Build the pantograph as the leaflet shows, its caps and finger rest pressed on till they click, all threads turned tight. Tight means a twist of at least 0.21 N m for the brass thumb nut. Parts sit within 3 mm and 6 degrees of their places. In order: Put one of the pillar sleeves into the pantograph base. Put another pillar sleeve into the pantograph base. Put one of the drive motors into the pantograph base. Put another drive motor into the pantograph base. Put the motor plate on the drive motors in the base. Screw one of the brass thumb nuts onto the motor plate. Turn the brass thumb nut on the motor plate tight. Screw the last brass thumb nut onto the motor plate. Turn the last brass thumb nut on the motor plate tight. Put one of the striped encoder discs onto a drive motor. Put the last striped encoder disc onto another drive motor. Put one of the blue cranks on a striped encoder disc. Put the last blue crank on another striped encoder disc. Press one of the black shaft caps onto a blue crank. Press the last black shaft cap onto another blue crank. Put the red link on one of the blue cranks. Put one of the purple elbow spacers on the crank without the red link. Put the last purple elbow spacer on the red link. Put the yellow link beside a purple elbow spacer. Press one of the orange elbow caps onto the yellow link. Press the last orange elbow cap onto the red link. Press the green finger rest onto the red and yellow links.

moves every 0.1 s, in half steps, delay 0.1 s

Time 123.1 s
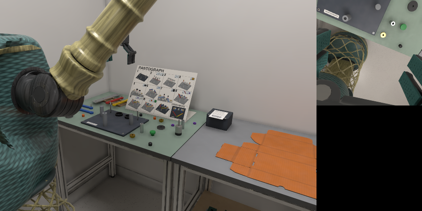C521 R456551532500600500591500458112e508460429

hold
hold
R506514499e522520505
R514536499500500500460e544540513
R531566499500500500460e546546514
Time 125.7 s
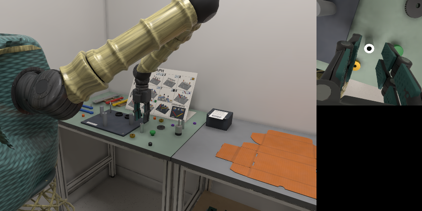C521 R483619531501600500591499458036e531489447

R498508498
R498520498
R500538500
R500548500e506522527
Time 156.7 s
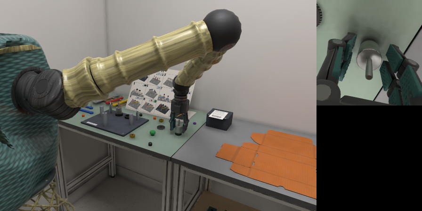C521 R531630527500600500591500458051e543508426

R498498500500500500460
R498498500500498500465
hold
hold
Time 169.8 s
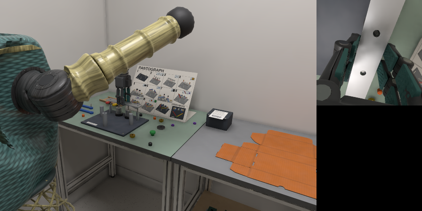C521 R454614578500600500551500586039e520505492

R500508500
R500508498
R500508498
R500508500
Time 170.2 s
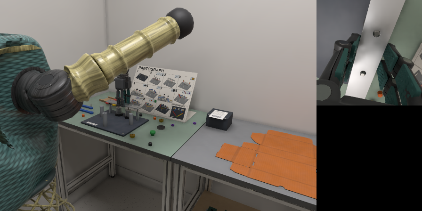C521 R454617578501600500551500586039e520505493

R500510500
R500510500
R498508500
R498508500
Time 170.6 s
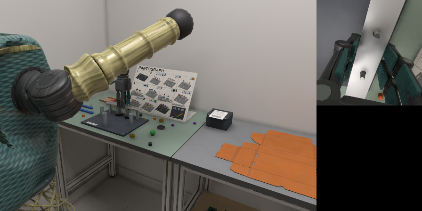C521 R454619578501600500551500586039e520506494

R500508500
R500508500
R500508498
R500498500
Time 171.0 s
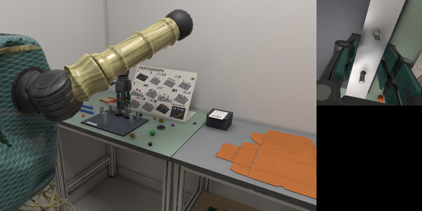C521 R454621578501600500551500586039e519507495

R500494500
hold
hold
hold
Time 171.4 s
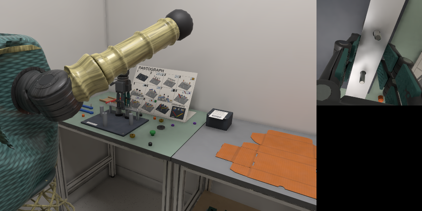C521 R454621578500600500551500586039e520507494

hold
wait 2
R500500498
R500502498
hold
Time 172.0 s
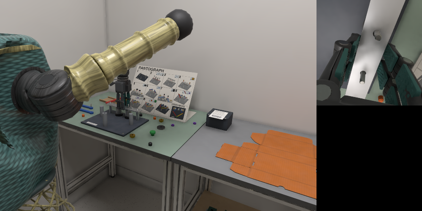C521 R454621578501600500551500586039e520506494

R498504500
R500506500
R500504500
hold
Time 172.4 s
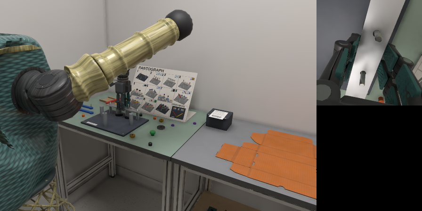C521 R454622578500600500551500586039e519507495

hold
R498500498500500500512
hold
R500500500
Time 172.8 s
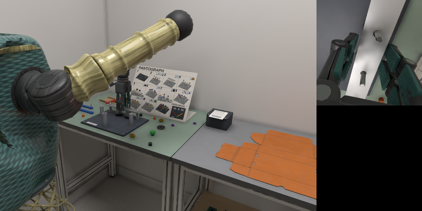C521 R454622578500600500551500586052e520507495

hold
hold
hold
R500482500
R504462499
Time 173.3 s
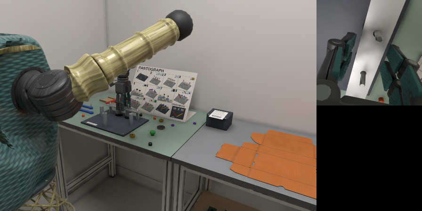C521 R454622578500600500551500586052e520507495

R523442495500496500500e514480464
R549434489500490500492e528486444
R584454481500486500500e544500431
R612482477500484500500e552516423
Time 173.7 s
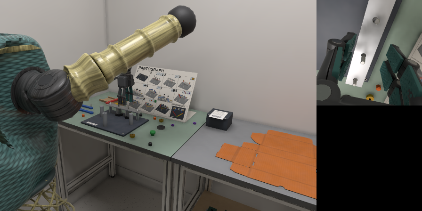C521 R459611577500600500548500588050e523503487

R623506474500484500500e554528422
R625518474500484500500e549536427
R623526474500484498500e545538435
R617536475500486498500e538540442
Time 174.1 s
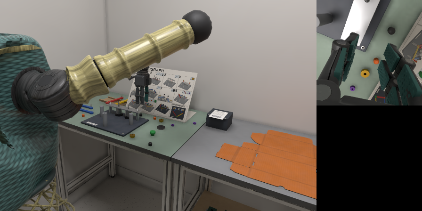C521 R485610571500600501537499593044e534509470

R602554479500488498500e532544458
R580570482500490498500
R543564492
R514548497
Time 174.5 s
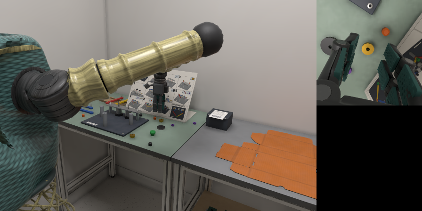C521 R506619567500600500529500596044e541518460

R500524500
hold
hold
R498500500
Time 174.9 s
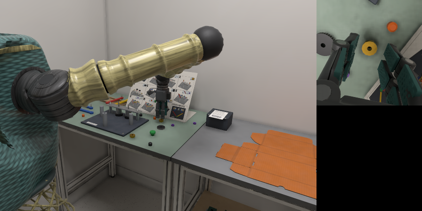C521 R510628566500600500527500596044e542520461

hold
hold
R498498500
hold
hold
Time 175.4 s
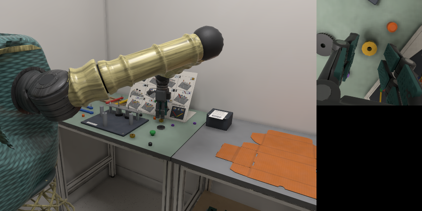C521 R509628566500600500527500596044e542520461

R498498500
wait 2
R500506500
R500514500
R500524500
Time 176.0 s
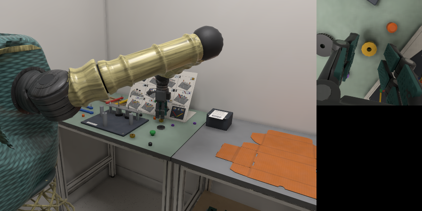C521 R509629566500600500527500596044e542520462

R500530500500498500500e504520507
R500526500
R500518500
R498506500
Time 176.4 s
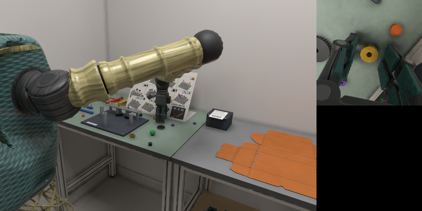C521 R510635566500600500527500596044e542523463

hold
R498500500500500500460
R500500500500500500460
R500500500500500500460
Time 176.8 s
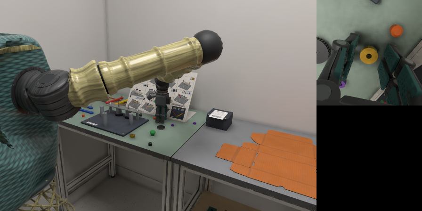C521 R509635566500600500527500596039e542524464

R498498500500500500470
hold
hold
hold
R500484498
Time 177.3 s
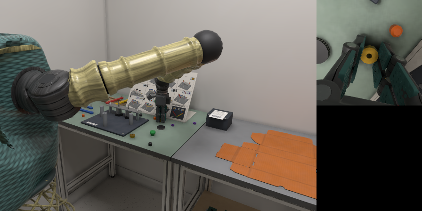C521 R509635566500600500527500596024e542524464

R498468498500496500500
R490456500500476500500
R482454500500452500500e500488490
R473456500500434498500e500492492
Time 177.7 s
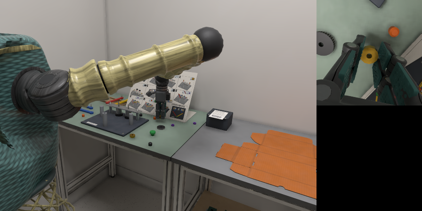C521 R509630566500600500519500598024e542521462

R467460499500424498500e499492496
R461462501500420500500e496490501
R459464499498420500500e497492503
R457466500498420500500e497496505
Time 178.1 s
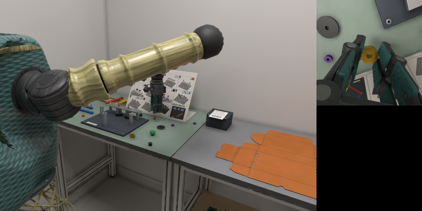C521 R502621566501600501465500594024e542519461

R459468499500420500500e497496505
R457470500500420500500e495494507
R454472498500418500500e495492507
R454472498498418500500e494496512
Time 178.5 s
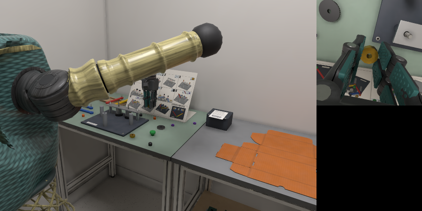C521 R493614566501600500418501557024e541518462

R454472498498420500500e495498513
R455476500498422500500e493496516
R453480500500424500500e493496516
R455494500500438500500e494502518
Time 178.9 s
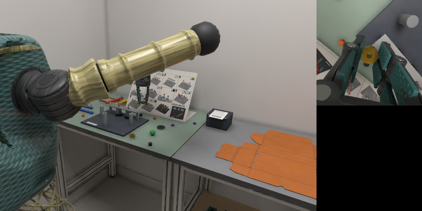C521 R483608565501600500400501500024e539517465

R463510498500458500500
R479524499498480500500
R494528499
R498520500500500502500
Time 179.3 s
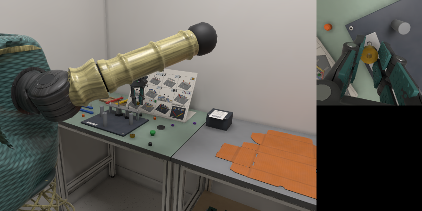C521 R475610565501600499406501466024e538517469

hold
hold
R500498500
hold
hold
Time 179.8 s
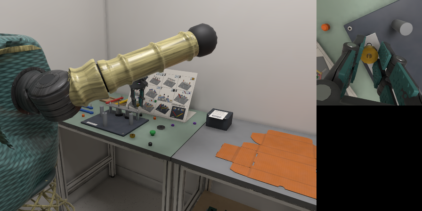C521 R475612565501600500406500466024e538518470

hold
R500500500
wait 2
R500498498
hold
R500500500
R500506500
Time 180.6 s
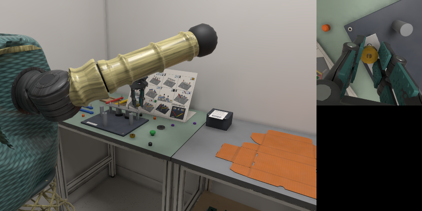C521 R476612565501600500406500467024e538518469

R500508498
R500510498
R500510500
R498510500
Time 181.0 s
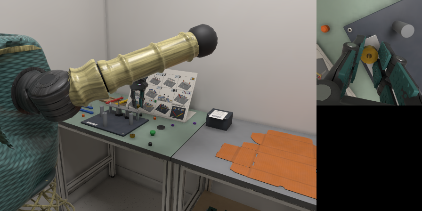C521 R476614565500600500406500467024e539519469

R498510500
R500510500
R500510500
R500512500
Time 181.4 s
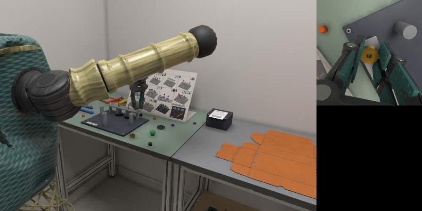C521 R476616565500600500406500466024e538520470

R500510500e502508502
Re502510502
R500500500e498496500
hold
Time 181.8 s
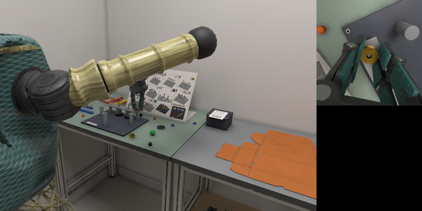C521 R476618565501600500406500466024e539521471

hold
hold
hold
hold
R502500500500528500500
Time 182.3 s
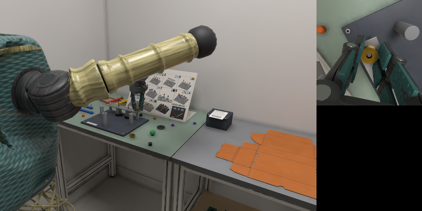C521 R476618565501600500406500466024e538520471

R502500500500560500500e496490501
R500500500500582498500
R500500500500598500500e493484504
R500500500500604500500e496488501
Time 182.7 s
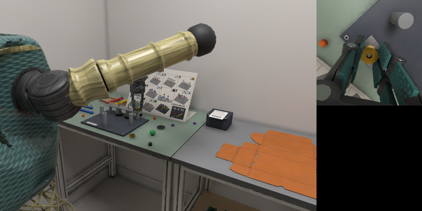C521 R476618565501600500400501504024e537518471

R502500500500604498500
R502500500500604498500e491480504
R500500500500604498500
R502500500500604500500e489480505
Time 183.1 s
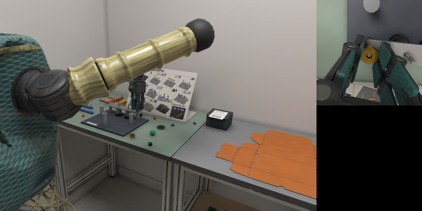C521 R476618565500600500432500573024e536514472

R502500500500604500500e489480505
R502500500500604498500e489478505
R502500500500604498500
R500500500500604498500e485476507
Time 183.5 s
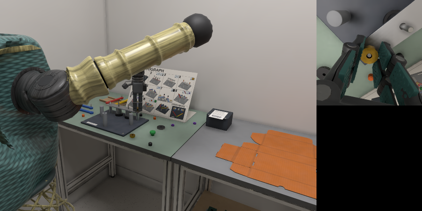C521 R476618565500600500503500600024e534510472

R500500500500604498500
R502500500500604500500e483472508
R502500500500604500500e481472508
R502500500500602498500e481472508
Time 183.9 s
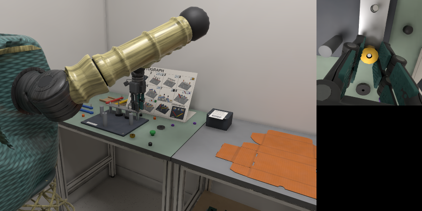C521 R476618565500600500566500575024e530504474

R502500500500604498500
R502500500500604500500e476468510
R502500500500604500500
R502500500500604500500e472466512
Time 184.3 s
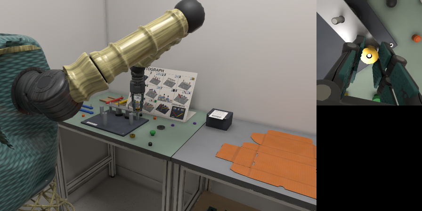C521 R476618565500600500600500497024e526498475

R502500500500602500500e472466512
R502500500500602500500e468464513
R502500500500604500500e462462515
R502502500500604498500e459460518
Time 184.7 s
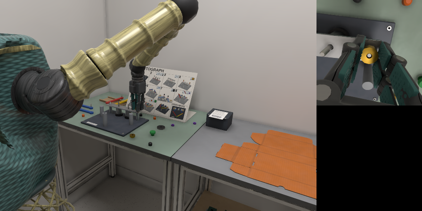C521 R476618565500600500569500427024e520490478

R502502500500604498500
R502502500500604500500e449454520
R502502500500604498500e446456523
R502502500500604498500
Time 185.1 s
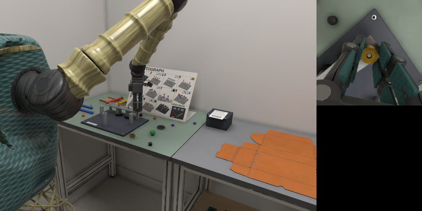C521 R475618565500600500497500400024e510481482

R502502500500604498500e434456525
R502502500500602498500
R502502500500600498500
R502502500498588498500e404454538
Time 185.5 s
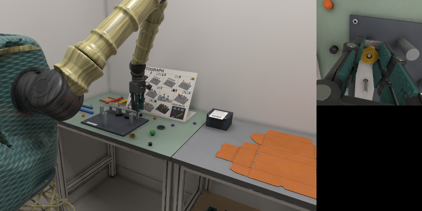C521 R475618565500600500428500431024e497472487

R504502499500572498500e391456543
R504502499500540498500e419472533
R504502499500514498500
hold
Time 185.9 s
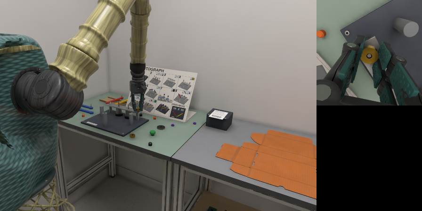C521 R475618565500600500403500474024e479464494

hold
R500500500500500500500
hold
hold
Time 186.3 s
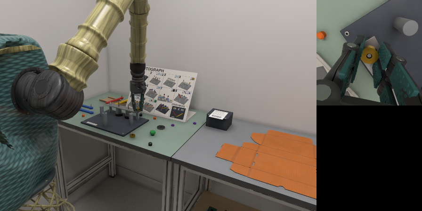C521 R475618565500600500403500478024e478463494

hold
R500500500500500500500
hold
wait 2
R500500500500500500513
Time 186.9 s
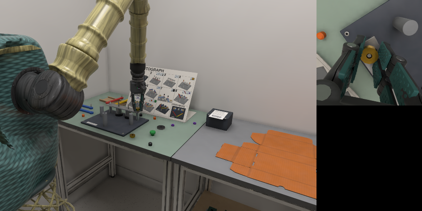C521 R475618565500600500402500478024e478463494

hold
hold
hold
R498500500500492498500
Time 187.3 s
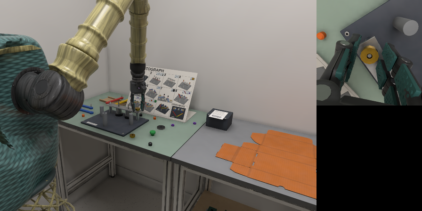C521 R475618565500600500402500478037e478463494

R500500500500466498500e487498507
R500500500500440498500e489498505
R500500500500416500500
R500500498498402500500
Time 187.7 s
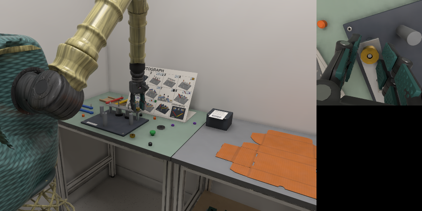C521 R475618565501600500411501455037e476463495

R502500498498398500500e572526473
R498500500500396500500
R496500501500396500500e576538473
R498500500500396500500
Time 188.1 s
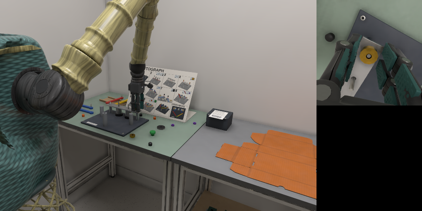C521 R475618565501600500475500403037e490468489

R502502500500396500500e572544473
R500502500498396500500
R498500500498398500500e563546478
R498500500500398502500
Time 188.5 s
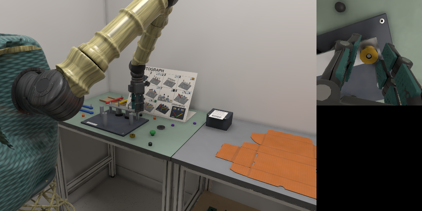C521 R475618565501600500551499414037e505477484

R500500500500396502500e552544478
R500500500500396500500e547544481
R498500500500398500500
R498500500500398500500e538540485
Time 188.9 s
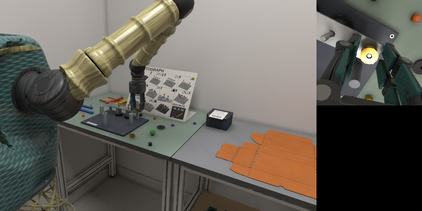C521 R476618565501600500597499475037e517487479

R498500498500396500500
R500500500500396500500e530538489
R500500500500396500500
R498500500500398500500e526536490
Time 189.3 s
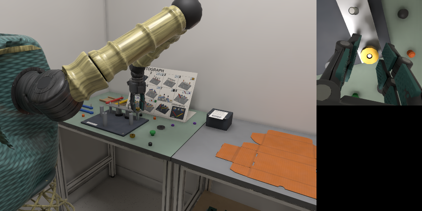C521 R475618565501600500591499542037e524495477

R498500500500396500500
R500500500500396500500e521532493
R500500500500396500500
R498500498500398500500e519530492
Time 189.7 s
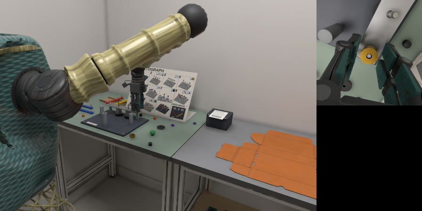C521 R476618565501600500525500597037e529502475

R498500500500396500500
R500500500500396500500e515528495
R500500500500398500500
R498500500500396500500e513526495
